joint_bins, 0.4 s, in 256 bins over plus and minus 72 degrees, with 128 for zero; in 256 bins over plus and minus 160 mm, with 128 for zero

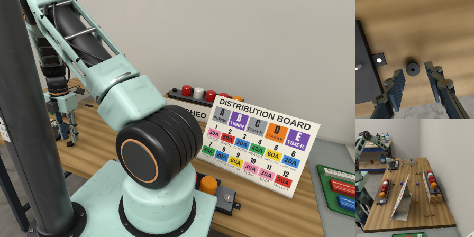R joints -78 52 -21 84 21 48 47, 282 509 51, 0 -2 -100, 5 -100 2, 38. Torso joints 435. Base. Camera -225 -112 558, 82 28 -49, 36 -93 8

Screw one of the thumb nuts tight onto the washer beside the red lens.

129 129 129 127 128 129 127 71 128 128 128 128
